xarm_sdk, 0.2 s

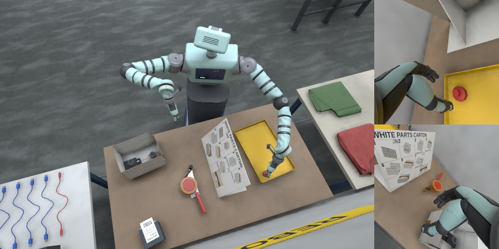R 419 -202 352, -17 -7 -98, 91 37 -18, 50, tips 13 8 104, 18 71 105, 3 71 105. L 653 398 106, -3 15 -99, -90 43 9, 57, tips 13 -4 105, 18 -74 105, 3 -74 105. Base. Camera 1016 -69 1480, -43 -5 -90, -6 100 -2
right.set_servo_cartesian([419.1, -201.9, 352.2, -169.7, 0.1, 111.9])
right.set_gripper_position(532)
right.move_thumb(12.6, 8.0, 104.3)
right.move_index(17.8, 71.2, 105.3)
right.move_middle(3.4, 71.0, 105.4)
left.set_servo_cartesian([652.8, 398.2, 105.6, 174.8, 6.9, -116.4])
left.set_gripper_position(606)
left.move_thumb(12.6, -4.3, 104.7)
left.move_index(17.6, -74.3, 105.3)
left.move_middle(3.4, -74.4, 105.4)
base.move(0.0, 0.0, 0.0)

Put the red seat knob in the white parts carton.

right.set_servo_cartesian([419.0, -201.8, 352.3, -169.7, 0.0, 111.9])
right.set_gripper_position(534)
right.move_thumb(12.6, 8.2, 104.3)
right.move_index(17.6, 71.7, 105.2)
right.move_middle(3.5, 70.7, 105.4)
left.set_servo_cartesian([653.3, 402.6, 77.9, 174.8, 6.9, -116.3])
left.set_gripper_position(614)
left.move_thumb(12.7, -3.6, 104.6)
left.move_index(17.6, -74.5, 105.3)
left.move_middle(3.4, -74.5, 105.4)
base.move(0.0, 0.1, 0.0)
